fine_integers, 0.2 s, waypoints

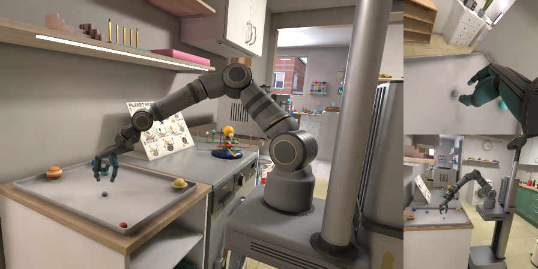R 571 203 60, -5 11 -99, 90 43 1, 18, tips 13 18 105, 13 61 106, 6 37 62. Base. Camera -24 699 348, 46 -87 -18, -88 -48 5
57051,20277,5956,-16168,-25741,-1056,1777,1298,1832,10470,1276,6074,10587,561,3663,6173,0,0,0

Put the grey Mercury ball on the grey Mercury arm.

56910,20462,4739,-16158,-25717,-1002,1813,1315,1778,10467,1280,6023,10582,560,3669,6154,0,6,1
